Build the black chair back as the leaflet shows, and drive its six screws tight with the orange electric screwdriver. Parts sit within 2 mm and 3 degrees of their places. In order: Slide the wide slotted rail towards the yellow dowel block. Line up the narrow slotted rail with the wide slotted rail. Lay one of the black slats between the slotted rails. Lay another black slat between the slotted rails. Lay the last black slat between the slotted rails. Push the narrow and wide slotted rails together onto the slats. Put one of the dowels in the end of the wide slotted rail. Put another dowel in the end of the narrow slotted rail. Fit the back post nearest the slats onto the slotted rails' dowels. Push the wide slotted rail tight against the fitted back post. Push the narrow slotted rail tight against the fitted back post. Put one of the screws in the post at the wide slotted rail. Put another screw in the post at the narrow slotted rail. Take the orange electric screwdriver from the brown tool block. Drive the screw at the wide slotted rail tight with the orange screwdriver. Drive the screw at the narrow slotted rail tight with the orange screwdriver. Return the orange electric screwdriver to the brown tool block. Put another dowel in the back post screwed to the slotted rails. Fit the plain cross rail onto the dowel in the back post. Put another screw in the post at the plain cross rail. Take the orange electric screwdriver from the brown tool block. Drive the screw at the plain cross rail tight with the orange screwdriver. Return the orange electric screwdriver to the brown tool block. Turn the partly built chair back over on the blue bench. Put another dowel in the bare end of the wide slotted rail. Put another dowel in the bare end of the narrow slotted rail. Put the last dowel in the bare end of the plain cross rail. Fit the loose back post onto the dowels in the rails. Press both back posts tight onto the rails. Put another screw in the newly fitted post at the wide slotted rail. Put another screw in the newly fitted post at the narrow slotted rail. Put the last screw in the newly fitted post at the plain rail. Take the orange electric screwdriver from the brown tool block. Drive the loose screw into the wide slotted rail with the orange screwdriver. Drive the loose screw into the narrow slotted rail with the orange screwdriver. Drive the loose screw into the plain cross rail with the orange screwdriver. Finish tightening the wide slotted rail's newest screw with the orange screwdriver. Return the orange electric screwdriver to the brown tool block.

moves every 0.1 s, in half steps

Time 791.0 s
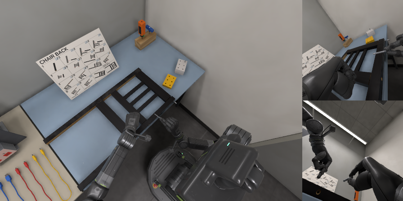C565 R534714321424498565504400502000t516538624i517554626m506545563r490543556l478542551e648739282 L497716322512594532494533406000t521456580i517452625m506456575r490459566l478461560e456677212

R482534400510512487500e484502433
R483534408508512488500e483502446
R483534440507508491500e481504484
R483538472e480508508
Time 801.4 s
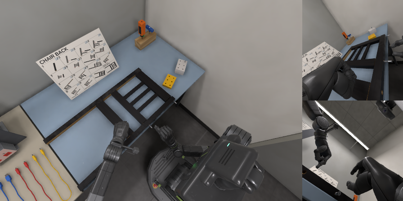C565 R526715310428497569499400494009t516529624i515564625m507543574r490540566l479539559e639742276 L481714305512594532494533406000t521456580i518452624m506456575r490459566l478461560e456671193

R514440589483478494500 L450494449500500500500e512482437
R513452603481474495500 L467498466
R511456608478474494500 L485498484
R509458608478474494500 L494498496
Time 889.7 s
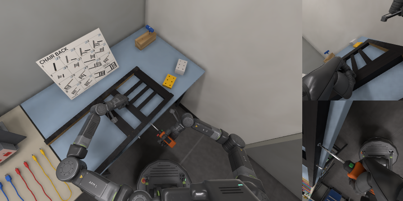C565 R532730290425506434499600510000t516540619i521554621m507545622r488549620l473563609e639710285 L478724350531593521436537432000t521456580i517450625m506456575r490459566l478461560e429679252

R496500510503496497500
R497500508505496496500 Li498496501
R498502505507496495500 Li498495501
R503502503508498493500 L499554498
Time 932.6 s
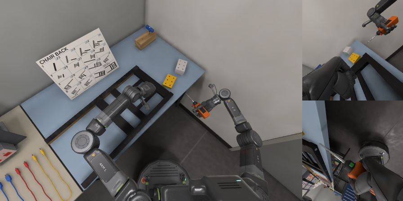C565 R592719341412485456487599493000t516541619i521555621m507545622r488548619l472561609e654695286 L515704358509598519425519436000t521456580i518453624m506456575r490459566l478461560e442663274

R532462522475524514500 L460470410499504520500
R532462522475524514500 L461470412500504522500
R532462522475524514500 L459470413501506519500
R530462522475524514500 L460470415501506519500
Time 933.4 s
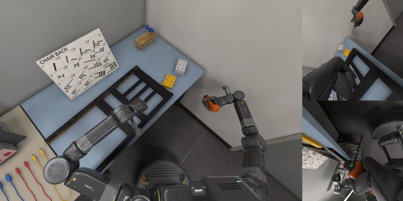C565 R605703353410456499458585469000t516541619i521555621m507545622r488548619l472561609e660696282 L499694326486597521419502441000t521456580i518453624m506456575r490459566l478461560e428659251

R530460522475524514500 L496494491e498492494
R530460522475524514500
R530460520475524514500
R529460519475524514500
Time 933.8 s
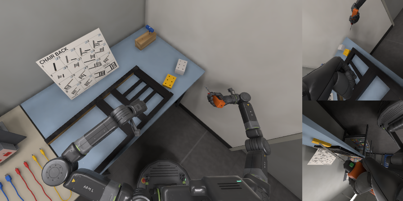C565 R612695359418448523443574463000t516541619i521555621m507545622r488548619l472561609e665697277 L498694325485597521419500441000t521456580i518453624m506456575r490459566l478461560e428657251

R530458520475524514500
R528458521475524514500
R528458521475524514500
R528456521475524514500
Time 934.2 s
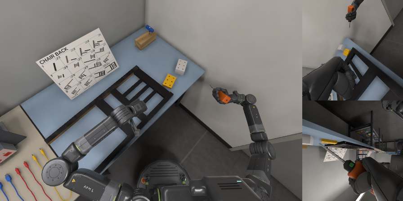C565 R618688364428446544431561462000t516541619i521555621m507545622r488548619l472561609e670697272 L498694325485597521419500441000t521456580i518453624m506456575r490459566l478461560e428657251

R528456521475524514500
R526458522474524515500i499485494m498495498r501498499
R529458523474526517500
R529456523475526514500
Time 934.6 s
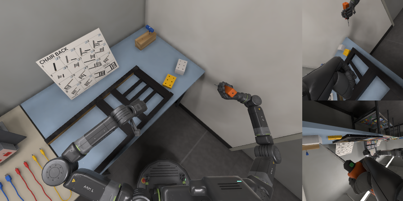C565 R626678371446449567417544467000t516541619i520555621m504545622r488548619l471561609e675695268 L498694325485597521419500441000t521456580i518453624m506456575r490459566l478461560e428657251

R528456521475524514500m501493496r500499500
R526454522475524514500e521474487
R524456523475524514500e520470490
R527454524475524514500
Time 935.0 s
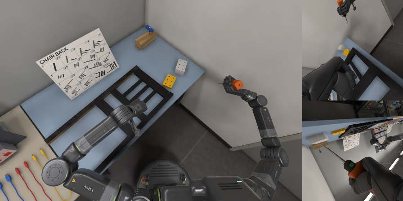C565 R632670376465458584407529476000t516541619i520555621m504544621r488548619l471561609e679690265 L498694326485597521419500441000t521456580i518453624m506456575r490459566l478461560e428657251

R524458523475522514500
R519464516480518510500
R513476510488512507500
R508486503 L499498498
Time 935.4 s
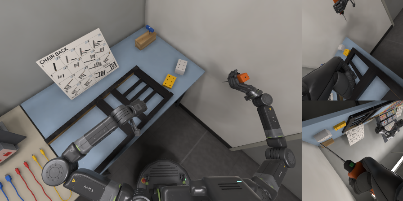C565 R637664381480467592403519485000t516541619i520555621m504544621r488548619l471561609e681685264 L498694326485597521419500441000t521456580i518453624m506456575r490459566l478461560e428657251

R502494499498502501500
hold
R499496496498500501500
R499496498
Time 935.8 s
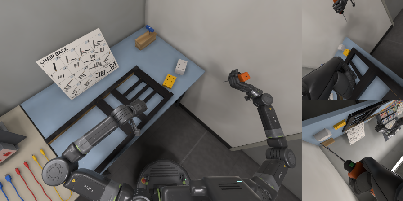C565 R638664381481468593403518486000t516541619i520555621m504544621r488548619l471561609e682685264 L498694326485597521419500441000t521456580i518453624m506456575r490459566l478461560e428657251

hold
Rt502529484m501493496
hold
hold
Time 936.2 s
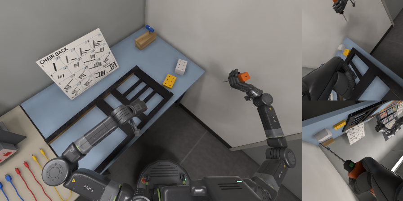C565 R638664381481468593403517486000t516541619i520554621m505544621r488548619l471561609e681685264 L498694326485597521419500441000t521456580i518453624m506456575r490459566l478461560e428657251

R497494497497500499500i500485494m500497498l499499501 L497496499
hold
hold
Ri498484494m499497499l500495499
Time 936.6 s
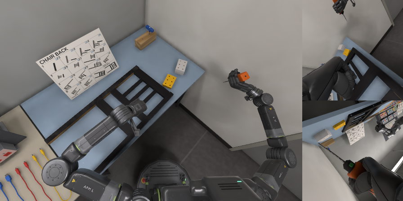C565 R637663381481469593403518486000t517541619i523554620m505544621r488548619l471564610e682685264 L498694326485597521419500441000t521456580i518453624m506456575r490459566l478461560e428657251

hold
Ri497484493m500496498 B501500502
Rt500530484i495483492m501494496l498496500 B506498508
B515495520
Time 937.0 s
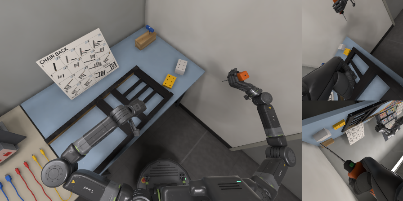C565 R635663383479468593403518484000t516540619i519553620m504543621r488548619l470561610e681685266 L496693326485597521420501440000t521456580i518453624m506456575r490459566l478461560e428657250

Ri501487496m500496498l500497500 B524493532
Ri500487495m501494497r500498500l502496499 B532491543
B539489553
Ri499484493m501493496r500499500 B546487562
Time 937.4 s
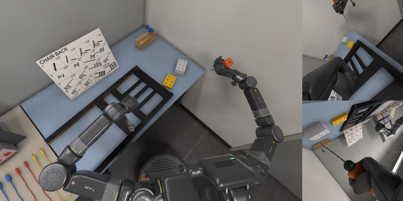C565 R614663407467469589406518471000t516540619i520554620m505543621r488548620l470560609e677685293 L485694331482597519429500430000t521456580i518453624m506456575r490459566l478461560e427657247

Ri500486495m501495498r500502501 B551487569
Rm500497499l501498500 B555486574
Rm500497498r501500500 B558486578
Ri500485494m502493495r501498499 B558485579
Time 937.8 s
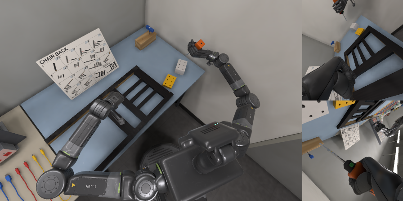C565 R573664439448469580415518451000t516540619i520554621m504543621r488550621l470561610e660685340 L464694336479597514446500416000t521456580i518453624m506456575r490459566l478461560e426657241

B559485580
Rm501494497r500496498l502496499 B558486578
Ri497483492m501496498 B554487573
Rm500497499l500496499 B550487567
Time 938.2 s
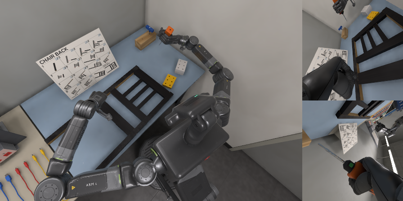C565 R526664460431469566428518433000t516540619i523553620m504543621r488548619l472561609e632685384 L442694336476597509466500406000t521456580i518453624m506456575r490459566l478461560e426657234

Rm500498499r500499500l499497500 B544488560
Ri497485494m501494497 B538490551
B530491541
Rm501496498r500500499l500496499 B522493530
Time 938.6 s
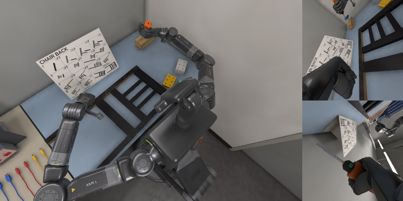C565 R493664468423469555438518424000t517539619i526552620m505542621r488548620l473563610e608685410 L428694333475597505480500402000t521456580i518453624m506456575r490459566l478461560e428657230

Rt500531484i495483492m500500501 B512496518
Rm499502502r501498499
Ri495484493m498503502
Ri499488496m500497498l500497500
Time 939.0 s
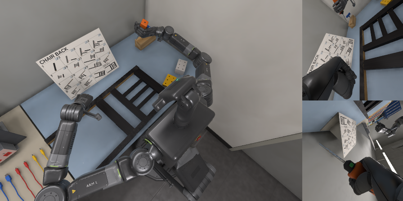C565 R490663468422468554439518422000t515540619i521553620m504546623r489548619l470560609e603685414 L427693332475597505482501402000t521456580i518453624m506456575r490459566l478461560e428657229

Rm501493495
hold
hold
Ri502486495m502491495l503497500
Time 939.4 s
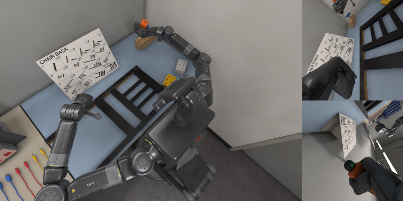C565 R489664469422469554440518422000t515541619i518555621m503544621r489547619l469560609e602685414 L427694332475597505482500402000t521456580i518453624m506456575r490459566l478461560e428657229

hold
hold
Ri500484493m501495497
hold
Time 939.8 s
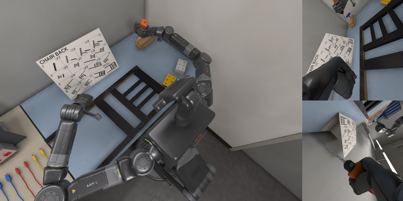C565 R489663468422469554439518422000t515540619i520554621m504543621r489547619l470560610e602685414 L427694332475597505482500402000t521456580i518453624m506456575r490459566l478461560e428657229

R503498507497504497500
R507500523491512493500i500486495m502493495l502496499
R512504541485520489500
R514508551480524488500
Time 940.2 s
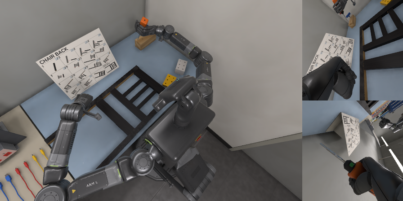C565 R491665475426477564433515428000t516540619i521554621m504543620r489547619l471560609e603682415 L427694332475597505482500402000t521456580i518453624m506456575r490459566l478461560e428657229

R514510557478526487500i499484493m501495497
R513510559477526485500
R515508559479528485500
R515510559479528485500m500497499
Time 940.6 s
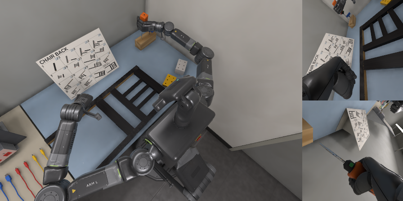C565 R494669489439494579421511440000t516540619i522553620m505543621r489547619l472560609e602675416 L427694332475597505482500402000t521456580i518453624m506456575r490459566l478461560e428657229

R514510557480526487500
R509512555480524488500
R501514547486516491500m501493496r499500500
R495518536491510495500
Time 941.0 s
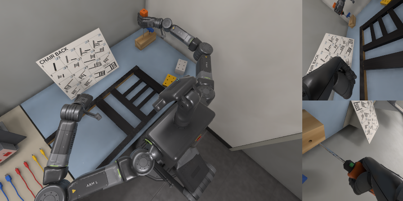C565 R496673500451508587414510450000t516540619i522553620m505543621r488548619l472560609e597668418 L427694332475597505482500402000t521456580i518453624m506456575r490459566l478461560e428657229

R491522527
R488518520m500498499r500499500
R492512512499500498500
R497502503
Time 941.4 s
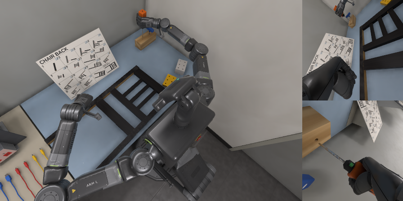C565 R494677505452509587413511451000t516540619i522553620m505544622r488548620l472561610e591670419 L427694332475597505482500402000t521456580i518453624m506456575r490459566l478461560e428657229

hold
Rm500496497r501500500l500496499
hold
R500502496498500501500
R499510496496500501500m500496498r500497498l499497500
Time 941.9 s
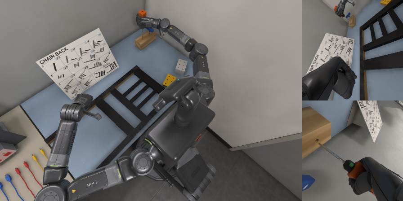C565 R494678504452509587413510451000t516540619i522553620m505543621r489549620l472560609e591670419 L427694332475597505482500402000t521456580i518453624m506456575r490459566l478461560e428657229

R500510496
R500502496498500501500i498485494m501495497
R501494497m502493495r500499500l500496499
Ri499486495r500500501
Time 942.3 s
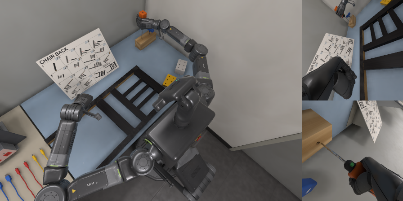C565 R494679504452510587413509451000t515541619i518554620m504543620r488547619l470559609e591671419 L427694332475597505482500402000t521456580i518453624m506456575r490459566l478461560e428657229

Ri502489497m501493496
Rm501495498
Ri500485495m501496499
R501496497502500499500i500484494m500498500r500500499l501498500
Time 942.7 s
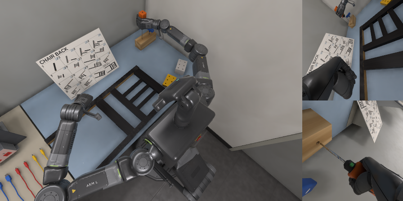C565 R494679504452510587413509451000t516541619i519555622m505544622r488548620l471559609e591671419 L427694332475597505482500402000t521456580i518453624m506456575r490459566l478461560e428657229

R501496497504500500500i500484493m500497498
hold
Rm501495497r500499500
Ri501487496m501494497
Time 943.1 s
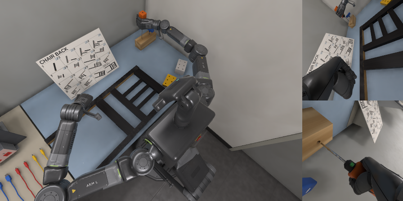C565 R494679504452508587413510451000t515541619i518554620m506544622r488548619l470560609e591672419 L427694332475597505482500402000t521456580i518453624m506456575r490459566l478461560e428657229

Rm500496498
Rm499500501r500499500
Ri501484494m500496498
Rt502529485m501494496
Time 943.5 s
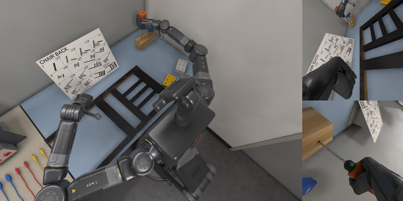C565 R494679504452508587413510451000t515541619i520555621m504545622r488548619l470560609e591672419 L427694332475597505482500402000t521456580i518453624m506456575r490459566l478461560e428657229

hold
R501494497499500498500i499483493r501500500
Rm500496498
hold
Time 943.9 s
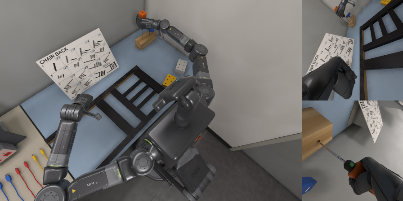C565 R494679504452508587413511451000t516541619i520555621m504543621r489548620l471560609e591672419 L427694332475597505482500402000t521456580i518453624m506456575r490459566l478461560e428657229

Rm501495498r500498499
Rt501529485i500484494m502493496r500499500
hold
hold
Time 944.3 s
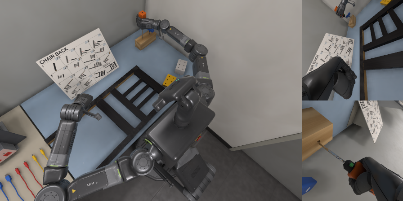C565 R494679504452508587413511451000t516540619i523554621m504543621r489548620l472561609e591672419 L427694332475597505482500402000t521456580i518453624m506456575r490459566l478461560e428657229

R501498497i497482492m501495498
R501502497
R501506497
R501506497i500485494m501496497l499497499
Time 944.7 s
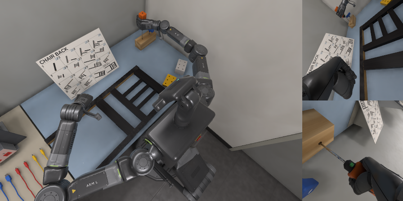C565 R494680504452508587413511451000t516540619i520554620m504543622r489548620l471560609e591672419 L427694332475597505482500402000t521456580i518453624m506456575r490459566l478461560e428657229

R503506497i500486495
R503506497i499485494m500498499
R503512497i496483492m498503502r500498499
R499494498
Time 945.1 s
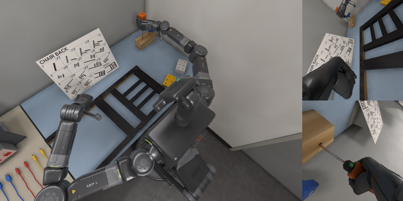C565 R494681504452508587413510451000t516540619i524553620m505545622r489548620l472561609e591673418 L427694332475597505482501402000t521456580i518453624m506456575r490459566l478461560e428657229

Rm500497498
R500494500i498486495m500492496l499497500
hold
Rm499497499
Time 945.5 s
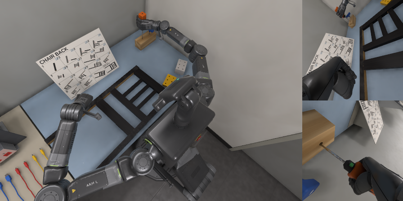C565 R494681504452508587413511451000t516540619i521554621m507545623r489548619l471561609e591673419 L427694332475597505482500402000t521456580i518453624m506456575r490459566l478461560e428657229

Rm498501501
R501492497m498499500
R501490497m500494496
R501488497m500492495r500499500
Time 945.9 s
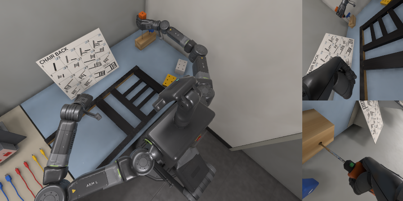C565 R494680504452508587413511451000t515540619i521554621m506545623r489548619l470560609e591672419 L427694332475597505482500402000t521456580i518453624m506456575r490459566l478461560e428657229

hold
Rm499498499l501497500
Rm498499500r500500499
hold
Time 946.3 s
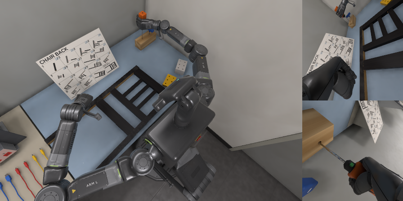C565 R494680504452508587413511451000t516540619i521554621m505546623r488548619l470561610e591672419 L427694332475597505482500402000t521456580i518453624m506456575r490459566l478461560e428657229

Rm500494497r500499499l501496499
Rt501529485m500492495
R501498497
R501502497m498498499l501497500
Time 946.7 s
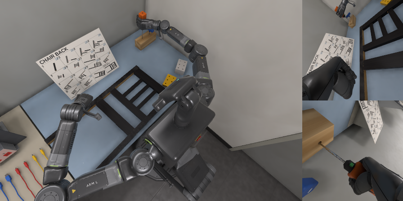C565 R494680504452508587413511451000t516540619i521554621m507545622r488548619l471560609e591672419 L427694332475597505482500402000t521456580i518453624m506456575r490459566l478461560e428657229

R503506497497500499500
R503508497
R503508497m500493495
R501508497m501491494l502496499
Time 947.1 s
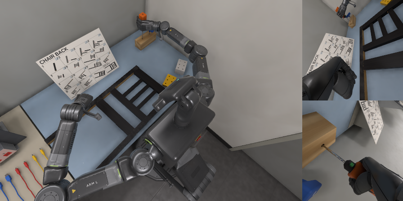C565 R494682504452509587413510451000t515540619i520554621m505545622r488548619l470560610e591673418 L427694332475597505482500402000t521456580i518453624m506456575r490459566l478461560e428657229

R499508496m500493495
R501508497m500496498
R501506497
R501508497m499498500l501497500
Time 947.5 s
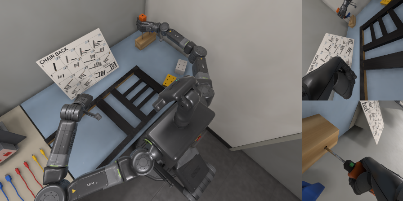C565 R494685504452509587413510451000t516540619i521554621m506545622r488548619l471560609e591675418 L427694332475597505482500402000t521456580i518453624m506456575r490459566l478461560e428657229

R501508497
R501508497t500529485m499496498
R501506497m500493495l502496499
R501508497
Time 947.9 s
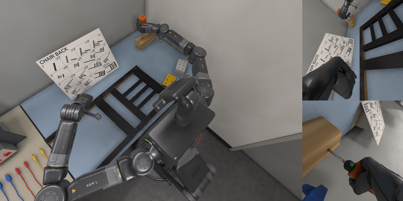C565 R494687504452509587413510451000t515540619i520554621m505544622r488548619l470560610e591676418 L427694332475597505482500402000t521456580i518453624m506456575r490459566l478461560e428657229

R501508497
R501508497
R501506497
R501508497
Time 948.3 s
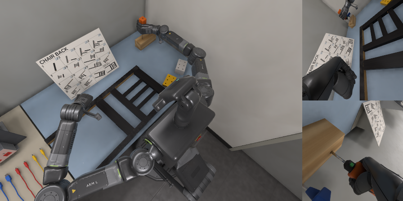C565 R494690504452509587413510451000t515540619i520554621m505544621r488548619l470559609e591678418 L427694332475597505482500402000t521456580i518453624m506456575r490459566l478461560e428657229

R501508497
R501508497
R501506497
R501508497
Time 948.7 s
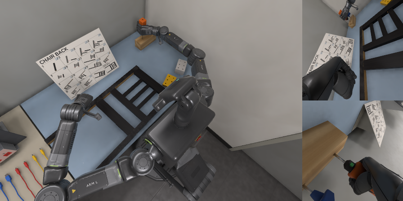C565 R494692504452509587413510451000t515540619i520554621m505544621r488548619l470559609e591680418 L427694332475597505482500402000t521456580i518453624m506456575r490459566l478461560e428657229

R501508497
R499508498
R499506498
R501506497
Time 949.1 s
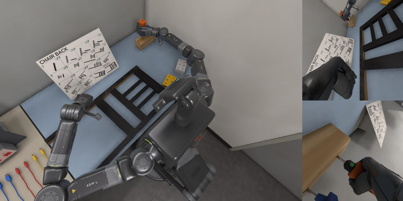C565 R494695504452509587413511451000t515540619i520554621m505544621r488548619l470559609e590681417 L427694332475597505482500402000t521456580i518453624m506456575r490459566l478461560e428657229

R501506497
Rm500495498
R501498497
Rm501494497
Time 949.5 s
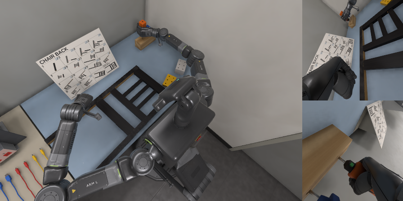C565 R494696504452509587413510451000t515540619i520554621m504544622r488548619l470559609e590682417 L427694332475597505482500402000t521456580i518453624m506456575r490459566l478461560e428657229

Rm501492495r500500501
Rm502491494
R501496497t500525489i499487495m502492495l502498500
Rt499511496i500495498m500497498r500499499l501499500
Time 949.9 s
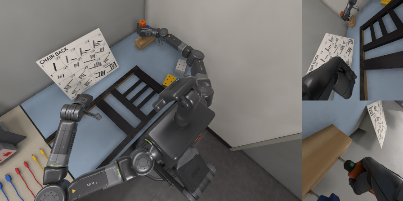C565 R494696504452509587413511451000t515540619i520554621m505543621r488548620l470560609e590682417 L427694332475597505482500402000t521456580i518453624m506456575r490459566l478461560e428657229

Rt499500500i501500500m499501500r500499499l499500500
Rt500499499i501501500m499502500r500501499l500501500
Rt500499499i500501500m499502500r500502500l500502500
Rt499500499i500502500m499503500r500503500l501502500
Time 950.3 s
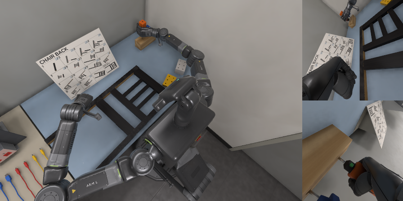C565 R494696504452509587413511451000t516537619i520557621m503545621r488549619l470562610e590682417 L427694332475597505482500402000t521456580i518453624m506456575r490459566l478461560e428657229

Rt499495502i500507502m499508502r499508501l501506499
Rt499484504i500518503m498519503r498520502l502513499
Rt499473505i501528504m499528504r498523502l502519499
Rt500470503i501526502m499526502r499525501l502520500
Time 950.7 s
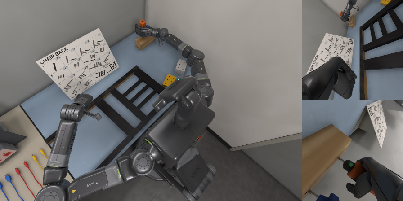C565 R494696504452509587413510451041t514517624i521580625m501568625r486570621l472578609e590682417 L427694332475597505482500402000t521456580i518453624m506456575r490459566l478461560e428657229

Rt500481502m502520501r502515501
Rt500494500i500505500m502514500r502513500l501505500
Rt500502500i500499500m502508500
Ri500497500l500501500
